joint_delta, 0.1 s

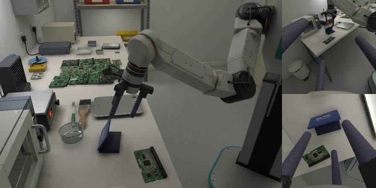R joints 54 -13 -139 87 -93 124 115, 691 -483 134, 19 -29 -94, -44 -88 18, 80. L joints 123 44 29 97 63 -67 69, 635 101 275, 10 -99 -7, -99 -10 3, 116. Torso joints 729. Camera 1182 -60 552, -73 -49 -48, -57 82 1

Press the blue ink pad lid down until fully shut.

R539515554428530416545500
